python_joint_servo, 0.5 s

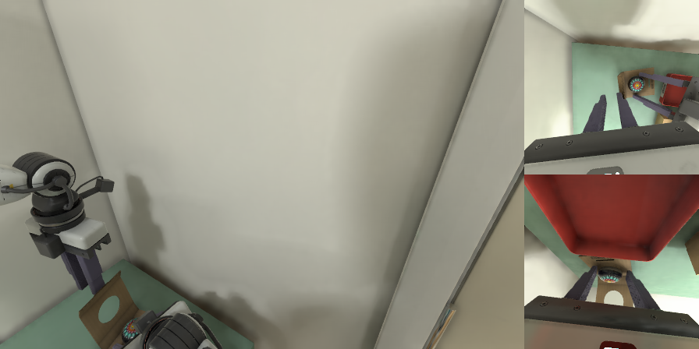R joints 25 -13 -47 79 4 -59 8, 514 197 20, 53 50 -69, -68 73 0, 69. L joints 102 38 -112 76 -80 79 9, 563 275 135, 3 5 -100, -44 -90 -6, 25. Torso joints 376. Base. Camera 159 -15 573, 87 -15 -46, -16 -99 0
right.servo_j([0.434, -0.231, -0.819, 1.387, 0.068, -1.035, 0.139])
right.gripper.move(0.069)
left.servo_j([1.783, 0.657, -1.950, 1.323, -1.404, 1.379, 0.165])
left.gripper.move(0.025)
torso.move(0.376)
base.move(0.000, 0.000, 0.000)

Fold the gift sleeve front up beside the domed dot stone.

right.servo_j([0.434, -0.232, -0.818, 1.374, 0.073, -1.040, 0.137])
left.servo_j([1.779, 0.650, -1.950, 1.311, -1.399, 1.385, 0.158])
left.gripper.move(0.103)
